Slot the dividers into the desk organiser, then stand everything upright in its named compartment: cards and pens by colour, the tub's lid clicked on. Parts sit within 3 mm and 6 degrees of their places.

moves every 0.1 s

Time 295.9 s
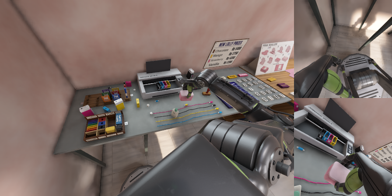C549 R566620364506600499496502600051t515512624i524578626m506578626r490542557l478542552e614583283 L447698221567574496553448433096t515512623i521394624m504394625r487393622l472396602e464613150 E467548

R452499486499482498500t500507500i500496499m500496499e506457522
R451499486498482498500t500506500i500497499m500497499r500500501e501458527
R451498486498482498500l501499501e495462530
R452498486498482498500t501511499i500496500m500496499e490466532
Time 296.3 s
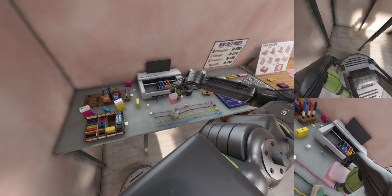C549 R546619358510599499470504595052t515511625i524578625m507578625r490542558l479541552e614565295 L447698221567574496553448433096t515512623i521394624m504394625r487393622l472396602e464613150 E467548

R452498486498481498500t501515498i499494499m499493498e486472533
R452499486498481498500t501518498i499492499m499492498r500500499l500501499e481478533
R452498486499482498500t501514498i499493499m500493498e477481533
R452498485499482498500t501512499i500494500m500494499r500501498e474485533 Le500500499
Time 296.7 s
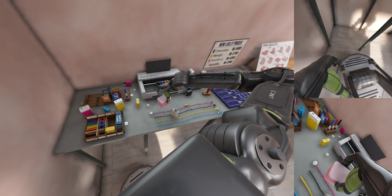C549 R526618352514599500445507583051t515512624i523578625m506578625r490542557l478542551e606554310 L448697221567574496553448433096t515512623i521394624m504394625r487393622l472396602e464613150 E467548

R452498485499482499500t501510499m500495499
R452498485498482498500t500509499i500495499
R453497487499482498500t500507499i500496499m500496499
R453498486499481498500t500507500i500497500m500497500r500500501
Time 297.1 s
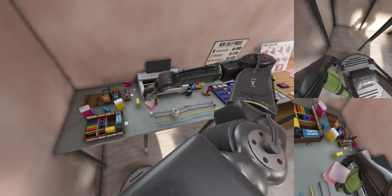C549 R506618346517599502425511565052t515511624i524578625m506578625r490543556l478542551e592548323 L448697221567574496553448433096t515512623i521394624m504394625r487393622l472396602e464613150 E467548

R453498485498482498500t500509500r500499501l500499501e458487526
R453498485498482498500t501512499i499495499m500495499e457487523
R453498486499482498500r500500499e455490520
R453498485499482498500t500509499i499495499l500501499e454492517
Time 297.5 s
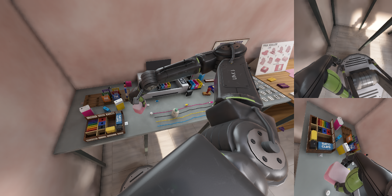C549 R486618340519598505411516542052t516512624i524578625m506578625r490542557l478541552e573544334 L448698221567574496553448433096t515512623i521394624m504394625r487393622l472396602e464613150 E467548

R453497485499481499500e453491513
R454498485499481498500
R454498485499482498500t500511499
R454498485498482498500i500495500
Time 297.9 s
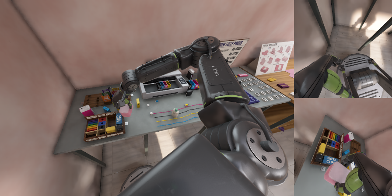C549 R466617334521597509403519516052t515511624i523578625m506578625r490543556l478542551e552540338 L448698221567574496553448433096t515512623i521394624m504394625r487393622l472396602e464613150 E467548

R454498485498482498500
R454498485499482499500e454502499
R454500485499482499500t501509500e453504496
R460508487499484499500i500496500e458510495
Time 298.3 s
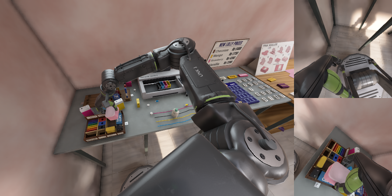C549 R446617328521597512403522489052t515511624i524578625m506578625r490543556l478542551e532541338 L448698221567574496553448433096t515512623i521394624m504394625r487393622l472396602e465613150 E467548

R469520489499487499500t500508500m500496499
R481524494500492500500t500510499l501500501
R492522498500496500500i499495499m500495499l501500500
R499513500
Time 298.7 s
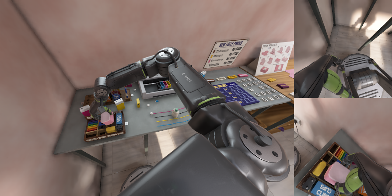C549 R439627326521597514405524478052t515511624i524578625m507578625r490543556l478542551e521549336 L448698221567574496553448433096t515512623i521394624m504394625r487393622l472396602e465613150 E467548

hold
hold
R501499500t501511499
hold
R502499500
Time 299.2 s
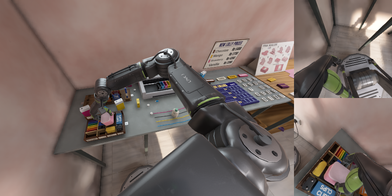C549 R439628326521597514405523478052t515512624i524578625m507578625r490543556l478542551e521550336 L448698221567574496553448433096t515512623i521394624m504394625r487393622l472396602e465613150 E467548

R503499500t500510500
hold
hold
Rt501512499m499494499
